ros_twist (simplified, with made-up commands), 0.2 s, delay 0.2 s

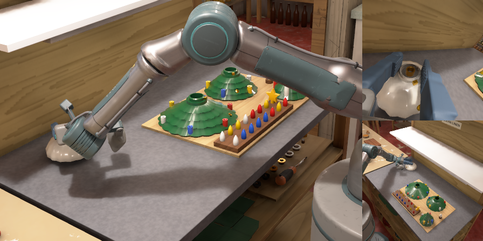R 719 386 77, 89 -33 -32, -34 -94 1, 45. Camera -447 891 690, 72 -53 -45, -61 -79 -6

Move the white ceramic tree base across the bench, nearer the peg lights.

twist: {linear: {x: -0.250, y: -0.080, z: 0.021}, angular: {x: 0.00, y: 0.04, z: -0.19}}
gripper: {position: 0.036}
